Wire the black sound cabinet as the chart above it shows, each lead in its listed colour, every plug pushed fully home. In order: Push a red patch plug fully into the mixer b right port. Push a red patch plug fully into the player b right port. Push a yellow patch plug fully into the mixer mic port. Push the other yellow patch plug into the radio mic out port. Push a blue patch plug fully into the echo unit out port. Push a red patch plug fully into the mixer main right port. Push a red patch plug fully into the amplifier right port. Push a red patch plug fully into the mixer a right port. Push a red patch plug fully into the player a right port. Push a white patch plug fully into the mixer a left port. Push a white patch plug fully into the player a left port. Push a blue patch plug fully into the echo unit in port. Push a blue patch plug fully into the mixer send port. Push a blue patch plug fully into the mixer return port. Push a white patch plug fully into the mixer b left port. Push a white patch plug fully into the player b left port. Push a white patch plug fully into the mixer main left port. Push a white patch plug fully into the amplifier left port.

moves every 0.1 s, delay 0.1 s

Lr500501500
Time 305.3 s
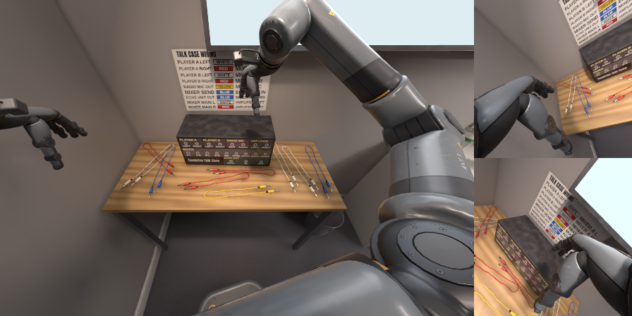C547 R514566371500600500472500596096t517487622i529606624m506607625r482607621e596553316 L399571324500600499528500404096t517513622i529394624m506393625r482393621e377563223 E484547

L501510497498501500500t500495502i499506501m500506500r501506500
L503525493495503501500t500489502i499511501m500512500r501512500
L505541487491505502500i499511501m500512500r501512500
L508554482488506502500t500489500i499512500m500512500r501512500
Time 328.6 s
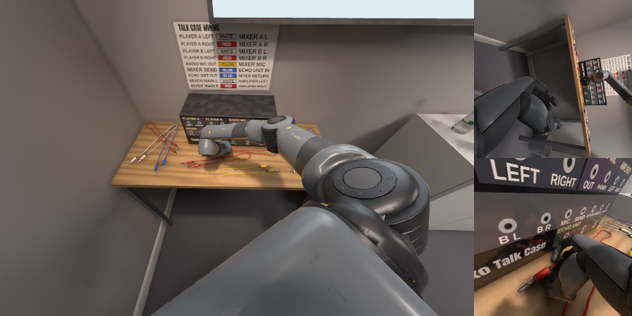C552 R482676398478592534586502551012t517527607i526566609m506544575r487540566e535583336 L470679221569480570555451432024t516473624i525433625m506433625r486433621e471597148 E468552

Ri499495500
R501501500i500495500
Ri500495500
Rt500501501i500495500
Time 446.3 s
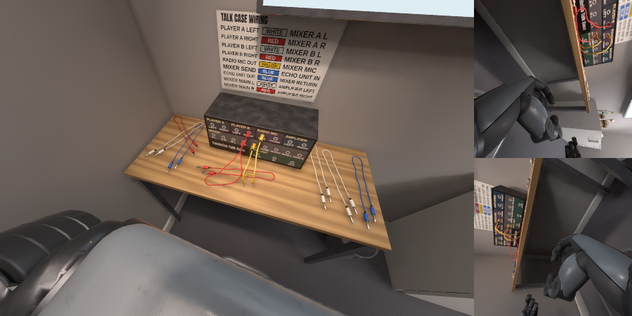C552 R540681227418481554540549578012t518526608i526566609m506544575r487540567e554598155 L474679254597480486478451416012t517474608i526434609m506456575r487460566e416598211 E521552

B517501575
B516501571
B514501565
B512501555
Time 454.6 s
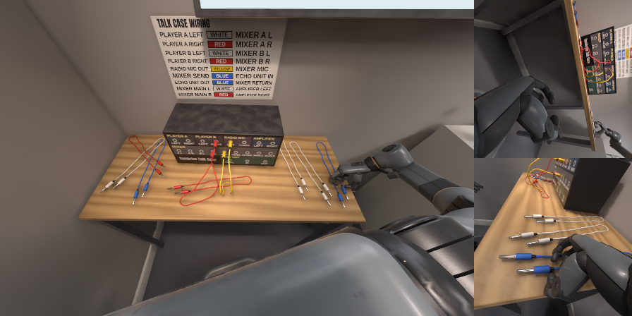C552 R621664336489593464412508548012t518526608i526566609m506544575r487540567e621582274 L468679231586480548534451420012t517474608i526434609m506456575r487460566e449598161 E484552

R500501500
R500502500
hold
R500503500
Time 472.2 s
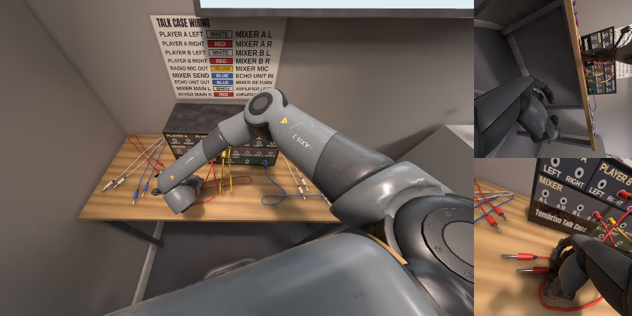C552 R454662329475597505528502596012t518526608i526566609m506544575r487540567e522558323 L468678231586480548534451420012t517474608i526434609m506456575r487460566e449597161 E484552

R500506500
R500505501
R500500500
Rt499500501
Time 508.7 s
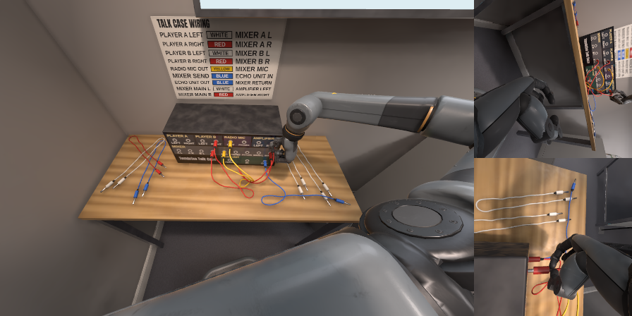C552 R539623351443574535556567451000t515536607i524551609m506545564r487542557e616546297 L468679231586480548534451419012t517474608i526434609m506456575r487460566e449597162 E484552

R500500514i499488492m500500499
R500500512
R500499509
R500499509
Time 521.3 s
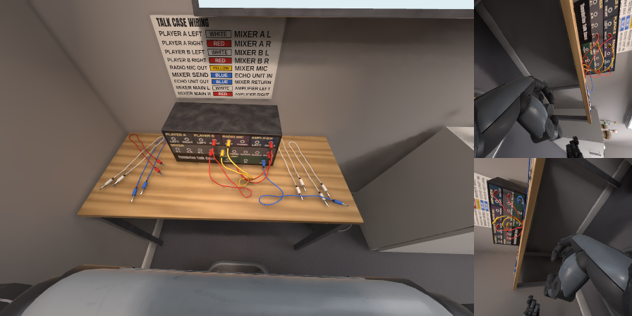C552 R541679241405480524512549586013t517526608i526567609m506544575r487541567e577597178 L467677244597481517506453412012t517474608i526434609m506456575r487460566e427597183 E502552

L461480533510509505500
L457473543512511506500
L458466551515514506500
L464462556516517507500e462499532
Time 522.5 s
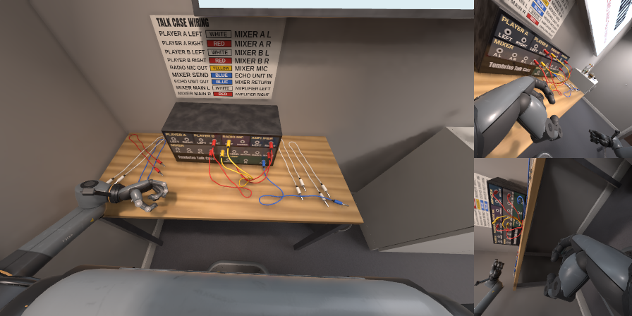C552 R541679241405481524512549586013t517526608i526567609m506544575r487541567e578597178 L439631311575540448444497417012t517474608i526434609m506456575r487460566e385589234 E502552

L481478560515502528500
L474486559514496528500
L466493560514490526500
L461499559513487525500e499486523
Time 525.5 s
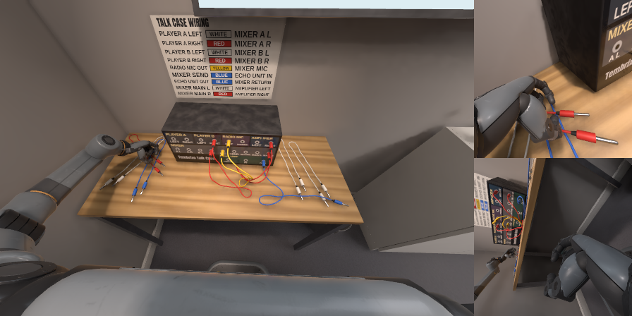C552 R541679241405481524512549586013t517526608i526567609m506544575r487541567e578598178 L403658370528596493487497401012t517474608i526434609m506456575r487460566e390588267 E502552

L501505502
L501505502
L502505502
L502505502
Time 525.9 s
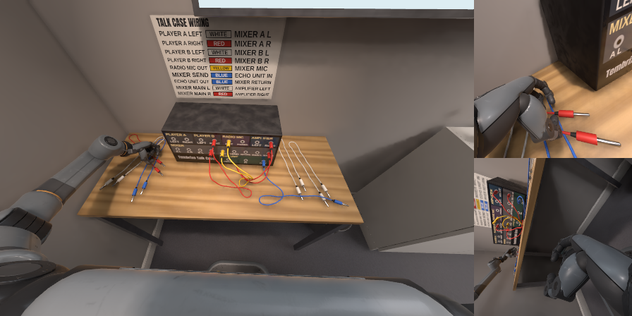C552 R541679241405481524512549586013t517526608i526567609m506544575r487541567e578598178 L403660371528596493486497401012t517474608i526434609m506456575r487460566e391589268 E502552

L501505501
L500505501
L500506500
L501506500
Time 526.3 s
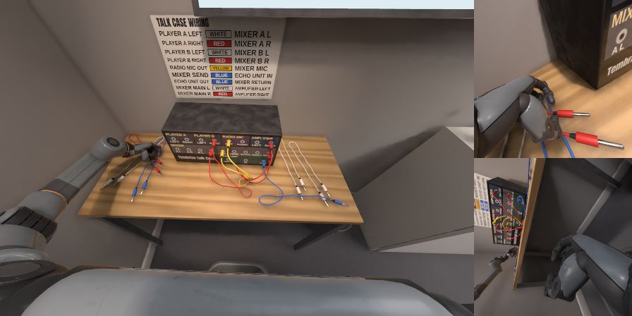C552 R541679241405481524512549586013t517526608i526567609m506544575r487541567e578598178 L403662372528596493486497401012t517474608i526434609m506456575r487460566e393590269 E502552

L501506500
L500500500
Lt500499500
hold
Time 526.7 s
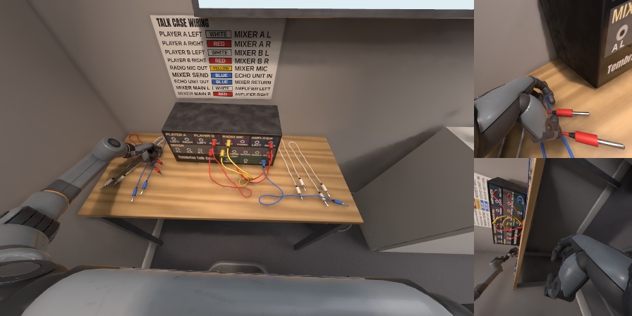C552 R541679241405480524512549586013t517526608i526567609m506544575r487541567e578598178 L403663372528596493486497401012t517474608i526434609m506456575r487460566e393591270 E502552

hold
hold
hold
hold
hold
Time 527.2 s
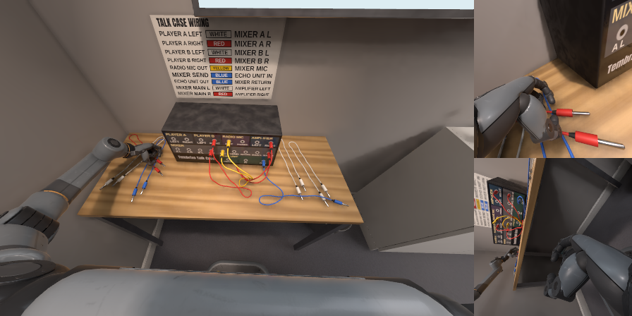C552 R541679241405480524512549586013t517526608i526567609m506544575r487541567e578598178 L403663372528596493486497401012t518474608i526434609m506456575r487460566e393591269 E502552

L501502500
L501503500
L500504501t499499500
L500504501
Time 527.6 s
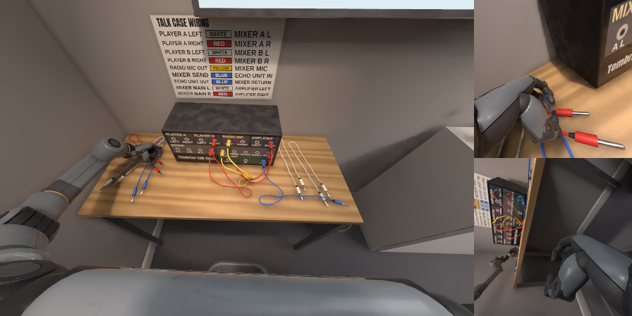C552 R541679241405480524512549586013t517526608i526567609m506544575r487541567e578598178 L403663372528596493487497401012t517474607i526434609m506456575r487460566e393591270 E502552

hold
hold
L500504500
hold
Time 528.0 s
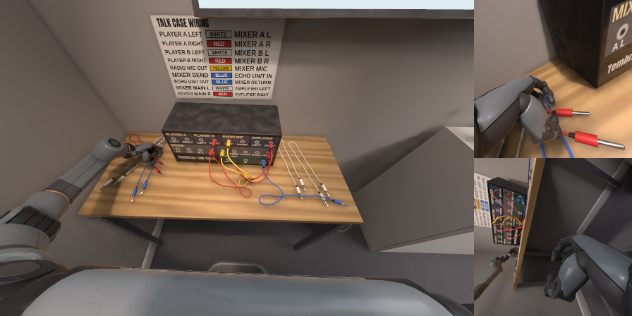C552 R541679241405480524512549586013t517526608i526567609m506544575r487541567e577598178 L403663372528596493487497401012t517474607i526434609m506456575r487460566e393591270 E502552

hold
Li500504500
Lt500500501i500505500
L501503500i500505500
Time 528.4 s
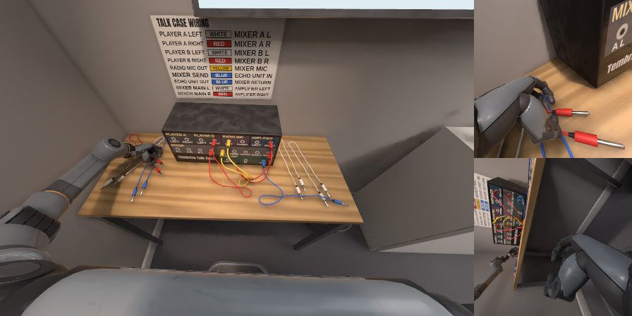C552 R541679241405480524512549586013t517526608i526567609m506544575r487541567e577598178 L403663372528596493487497401012t517474607i526435609m506456575r487460566e393591270 E502552

L501502500i500505500
Li500505500
L501502500i499505500
Li499505500
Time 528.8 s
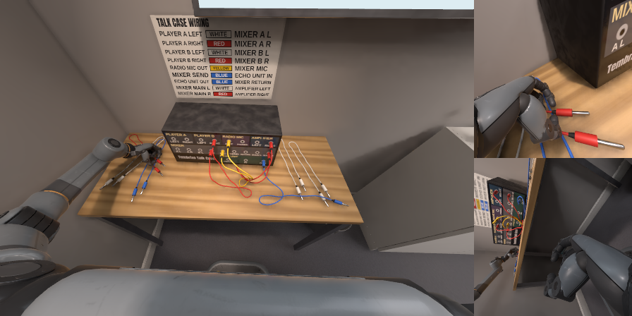C552 R541679241405480524512549586013t517526608i526567609m506544575r487541567e578598178 L404663372528596493487497401008t517473607i525442609m506456575r487460566e393591270 E502552

Lt500501500i499505500
Li499505500
L501501500i499505499
Li499505498
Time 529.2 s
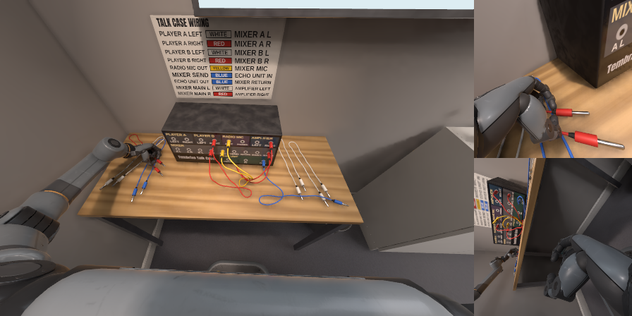C552 R541679241405481524512549586013t517526608i526567609m506544575r487541567e578598178 L404663372528596493486497401005t517474607i524448609m506456575r487460566e393591269 E502552

Lt501498500i500501499
L500501500t501494499i500504498m500500498r500500498
Lt501489497i499507495m500500497r500500497
Lt501488496i499510493
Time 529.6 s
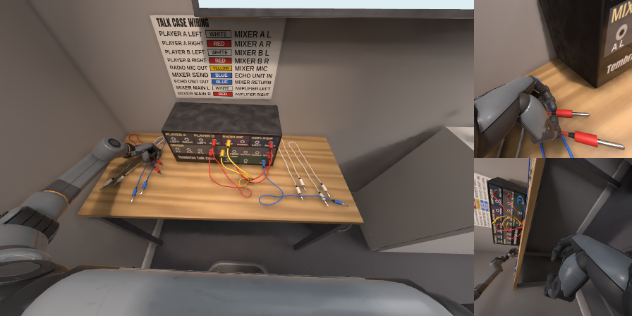C552 R541679241405481524512549586013t517526608i526567609m506544575r487541567e578598178 L404663372528596493486497401003t517473607i524450608m506456574r487460566e393591269 E502552

Lt501490496i499509494m500500497r500500497
Lt501489496i499510494m500500497r500500497
Lt502488496i499511493m500500497
Lm500500497r500500497
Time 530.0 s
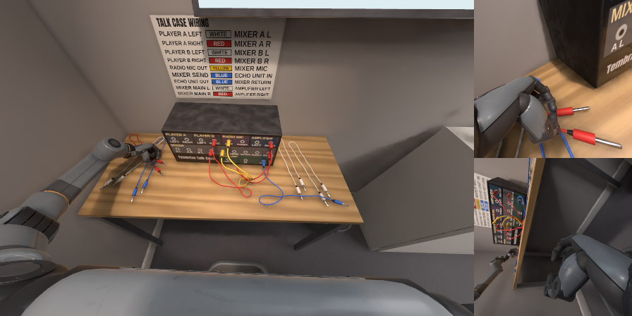C552 R541679241405480524512549586013t517526608i526567609m506544575r487541567e578598178 L404663372528596493486497401000t517469607i524453608m506456570r487460562e393591269 E502552

Lt502487495m500500497
Lm500500497r500499497
L500498500
L500488500m500500497r500499498
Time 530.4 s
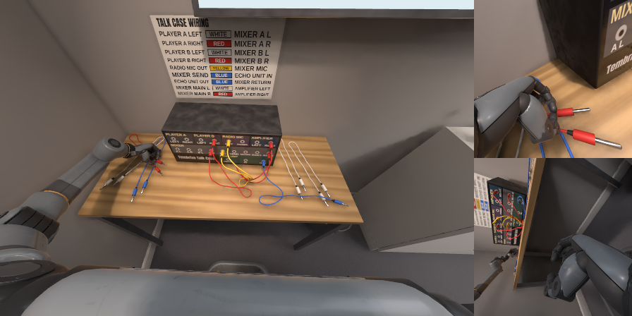C552 R541679241405480524512549586013t517526608i526567609m506544575r487541567e578598178 L404663372528596493486497401000t517469607i524453608m506456567r487460559e393591269 E502552

L500477501
L500464500
L500455499m500499499r500499499
L500449500
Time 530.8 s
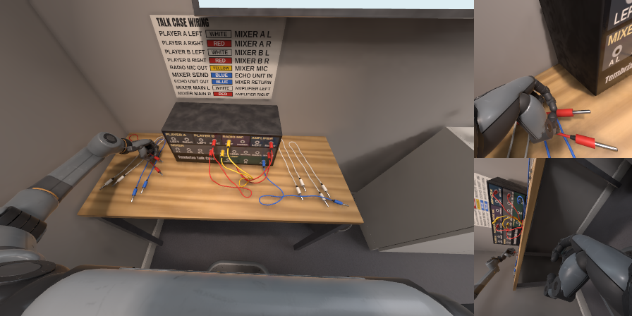C552 R541679241405481524512549586013t517526608i526567609m506544575r487541567e578598178 L404654372528596493487497401000t516468607i524453609m506456564r487459557e389586267 E502552

L499453498501502501500
L497469491505511507500
L495487482507520513500
L493497478508525515500
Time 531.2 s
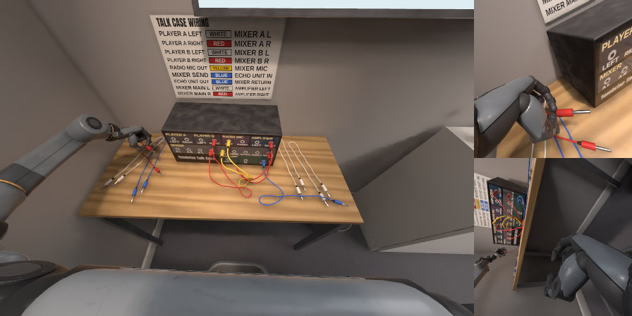C552 R541679241405480524512549586013t517526608i526567609m506544575r487541567e578598178 L403636370522597495480499402000t516467607i524453609m506455563r487458557e383576263 E502552

L492502477508526516500
L491507477507527516500
L490509478507527516500
L491512479506527515500
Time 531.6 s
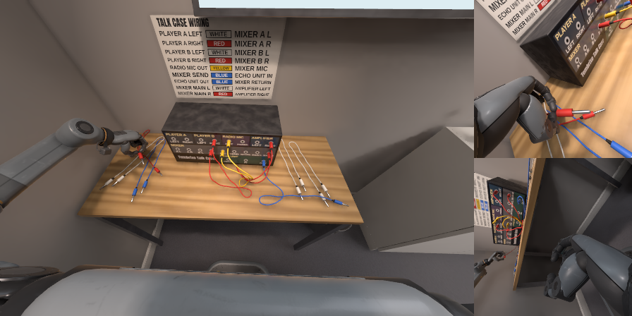C552 R541679241405481524512549586013t517526608i526567609m506544575r487541567e578598178 L399636361498600503445501417000t516467607i524453609m506455563r487458557e381573256 E502552

L492512480505527515500e499504487
L492513481505528515500e500506489
L494513482505529514500e499502490
L497512484505529512500
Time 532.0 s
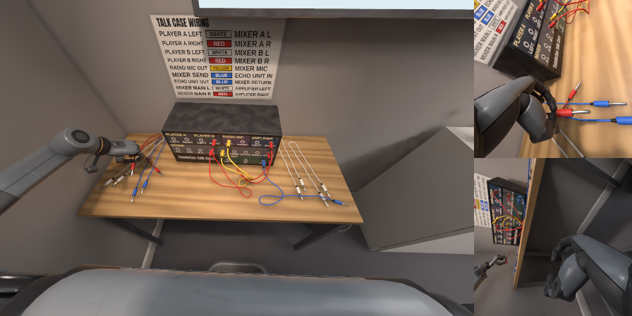C552 R541679241405481524512549586013t517526608i526567609m506544575r487541567e578598178 L395641352479596517417492446000t516467607i524453609m506455563r487458557e380574250 E502552

L499511486505529512500
L502509488506529512500
L505508489505529511500
L508505491505530509500
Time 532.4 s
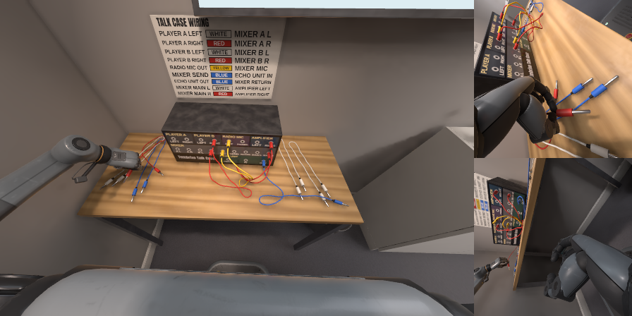C552 R541679241405481524512549586013t517526608i526567609m506544575r487541567e578597178 L394646346474589538404476489000t516467607i524453609m506455563r487458557e380574246 E502552

L511503492505530508500
L514501494506530508500
L517499495506530507500
L521496495506531506500
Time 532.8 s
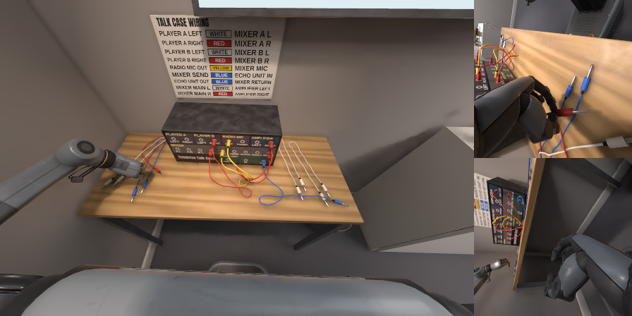C552 R541679241405481524512549586013t517526608i526567609m506544575r487541567e578597178 L399647344482583553410465524000t516467607i524453609m506455563r487458557e380574246 E502552

L523494496506531506500
L525492497506530506500
L527490496506530505500
L528488496506530504500
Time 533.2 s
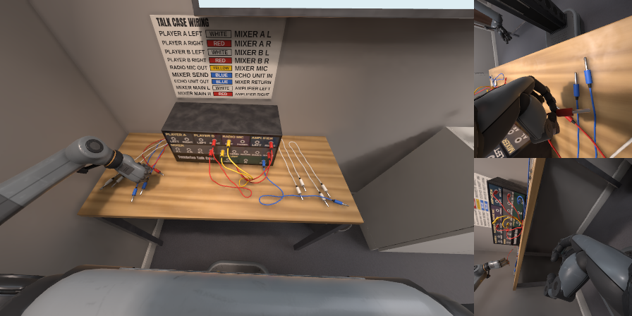C552 R541679241405481524512549586013t517526608i526567609m506544575r487541567e578597178 L409644343503576565433453558000t516467607i524453609m506455563r487458557e379573247 E502552

L530487496506531505500
L530485495506531505500
L531483494506530505500
L530482494506530506500
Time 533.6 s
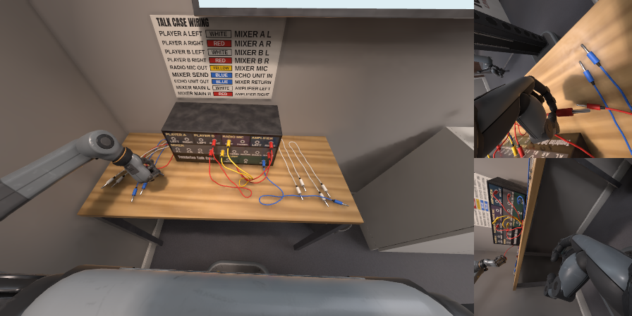C552 R541679241405481524512549586013t517526608i526567609m506544575r487541567e578597178 L425637340531571564473442577000t516467607i524453609m506455563r487458556e379571251 E502552

L529481493507530506500e502498511
L528480492507530507500
L527479491507530508500
L525479490507529509500
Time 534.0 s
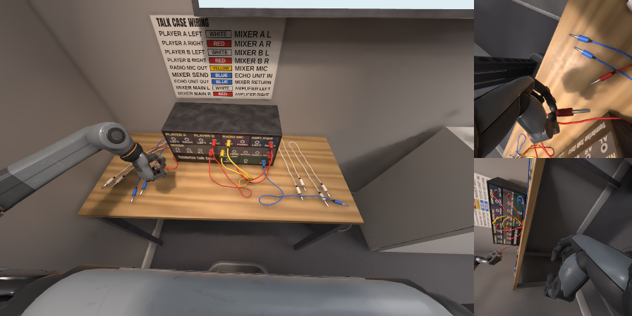C552 R541679241405481524512549586013t517526608i526567609m506544575r487541567e578598178 L436630337548569554510434575000t516467607i524453609m506455563r487458556e379570254 E502552

L524478490507529510500
L521478491508527511500
L516480492507523510500
L509488495504514506500
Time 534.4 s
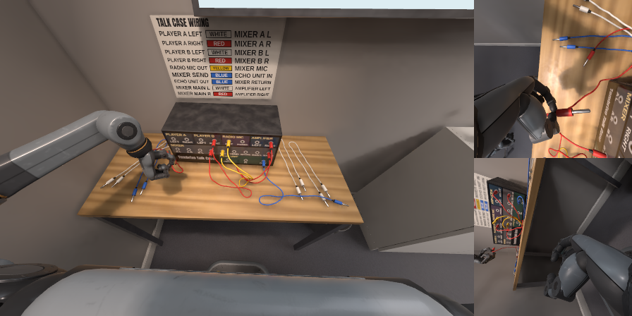C552 R541679241405480524512549586013t517526608i526567609m506544575r487541567e578598178 L447621333558571539548431554000t516467607i524453609m506455563r487458556e380565259 E502552

L503501499
L500522503
L500538507
L500541509500500500500
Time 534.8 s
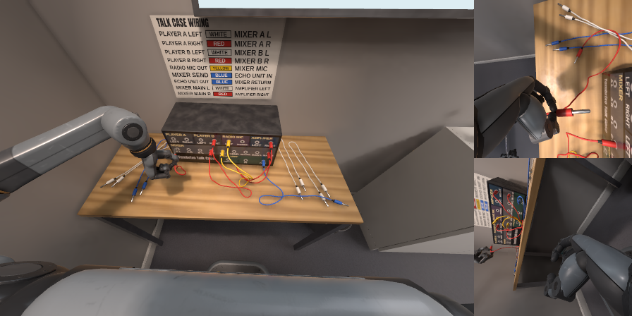C552 R541679241405480524512549586013t517526608i526567609m506544575r487541567e578598178 L449622332559573535558432545000t516467607i524453609m506455563r487458556e380566261 E502552

L500534510
L500526509
L500518507
L500509504
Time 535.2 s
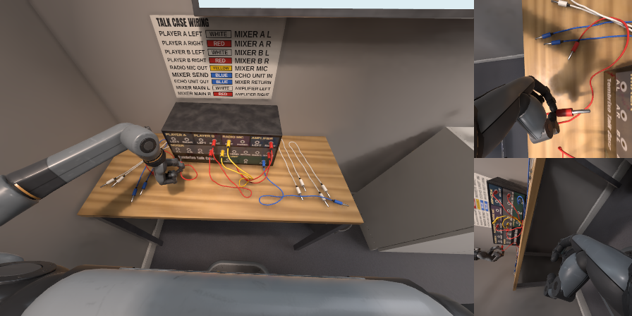C552 R541679241405481524512549586013t517526608i526567609m506544575r487541567e578598178 L449637336559573534558432545000t516467607i524453609m506455563r487458556e383574263 E502552

hold
hold
hold
hold
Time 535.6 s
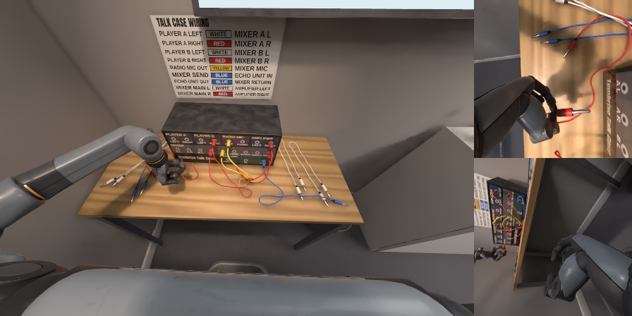C552 R541679241405481524512549586013t517526608i526567609m506544575r487541567e578598178 L449639337559573535558432545000t516467607i524453609m506455563r487458556e384575264 E502552

hold
hold
hold
hold
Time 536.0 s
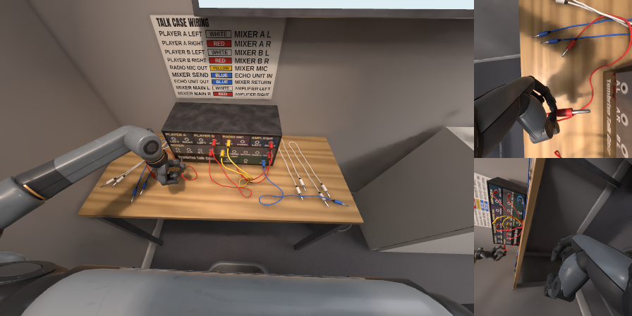C552 R541679241405481524512549586013t517526608i526567609m506544575r487541567e578598178 L449639337559573535558432545000t516467607i524453609m506455563r487458556e384575264 E502552

hold
hold
hold
hold
